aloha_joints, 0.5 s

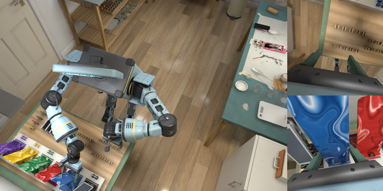R joints 136 -7 -123 65 78 -57 85, 691 44 113, 67 -4 -74, -6 -100 0, 81. L joints 146 50 -108 124 106 -82 67, 418 207 148, 3 -1 -100, -6 -100 1, 86. Torso joints 395. Base. Camera 726 548 1417, -47 -21 -86, -38 92 -1
[2.554, 0.869, -1.888, 2.156, 1.847, -1.437, 1.161, 0.79, 2.374, -0.121, -2.147, 1.127, 1.363, -0.987, 1.479, 0.73, 0.395, 0.000, 0.000, 0.000]

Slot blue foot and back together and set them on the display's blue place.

[2.554, 0.869, -1.888, 2.156, 1.847, -1.437, 1.161, 0.79, 2.264, -0.153, -2.071, 0.909, 1.515, -1.040, 1.221, 0.64, 0.395, 0.000, 0.000, 0.000]
